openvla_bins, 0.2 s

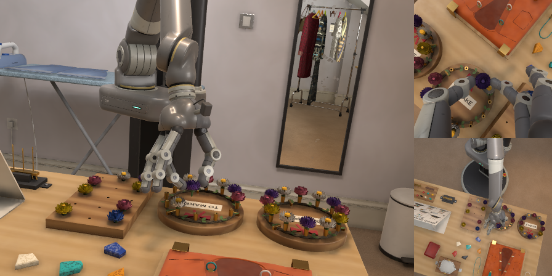R -34 89 899, 12 99 -10, -87 5 -50, 29, tips 0 -27 175, 30 95 176, 0 25 178, -30 96 176. Camera 453, 8 -96 -28

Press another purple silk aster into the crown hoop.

134 141 128 128 128 128 23 128 128 128 128 128 128 128 128 128 128 128 128
